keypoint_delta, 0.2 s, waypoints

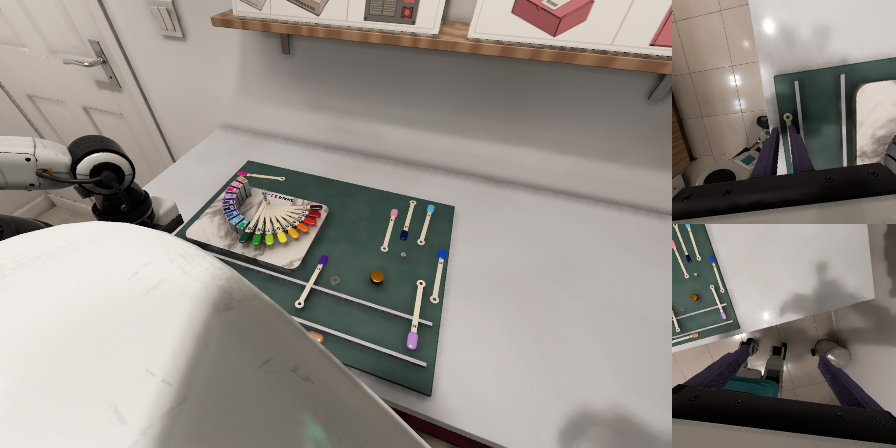R 286 201 1, 0 100 0, 73 0 -69, 128. L -306 477 290, -4 99 -10, 32 10 94, 18. Base. Camera 501, 0 72 69, 100 0 0

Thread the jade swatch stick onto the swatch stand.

R500500500 L498501496501500499501500499 B500500500
